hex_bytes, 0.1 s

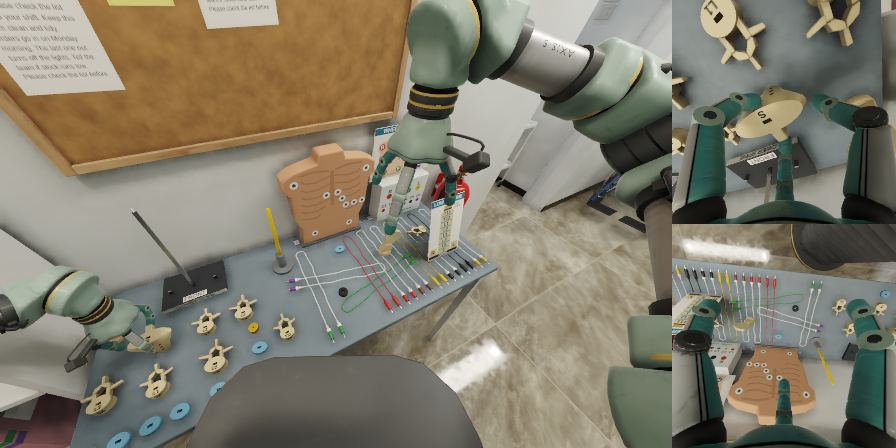R 127 250 327, 0 100 0, -100 0 -2, 142, tips 0 -82 147, 71 41 147, -71 41 147. L -507 615 217, 0 100 0, -87 0 -49, 64, tips 0 43 146, 34 -17 148, -34 -17 148. Base. Camera 1470, 0 69 72, 100 0 0

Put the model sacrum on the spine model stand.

8008008008008008000008008008008008008008008008008007FA748800800800A77800800800800800800800800800800800800
